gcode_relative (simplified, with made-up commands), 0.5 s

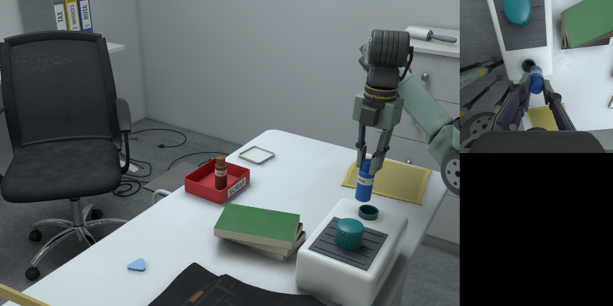R 416 180 224, 2 0 -100, 99 -10 2, 22. Base. Camera 158 1101 694, 50 -74 -45, -83 -56 1

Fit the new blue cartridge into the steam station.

G91 G1 X-16.0 Y10.0 Z-0.3 A-0.1 B0.3 C3.0 S17.6
